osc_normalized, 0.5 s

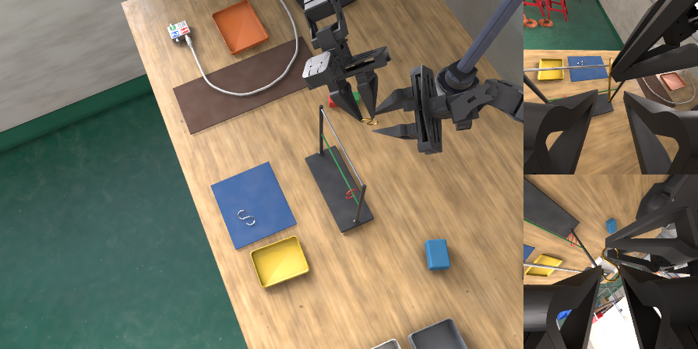R 316 54 1036, 3 75 -66, -68 49 54, 21. L 293 69 1009, 63 -49 -60, -47 -86 21, 30. Camera 620 389 1823, -10 -39 -92, -86 49 -11

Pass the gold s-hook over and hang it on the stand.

[0.000, 0.002, 0.000, 0.000, 0.000, 0.000, 0.68, 0.028, -0.007, -0.011, -0.003, -0.006, 0.008, 0.36]
